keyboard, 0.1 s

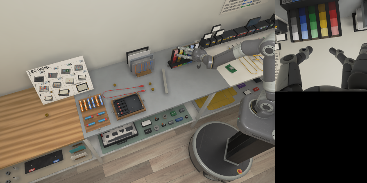R 426 1084 1100, -30 41 86, -95 -17 -25, 56, tips 0 -41 176, 30 124 157, 0 38 179, -30 125 157. Base. Camera 1334, 0 84 54, 100 0 0

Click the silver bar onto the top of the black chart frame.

> z3 thumb 0 -4 1 index 0 -1 2 middle 0 4 1 ring 0 -3 2
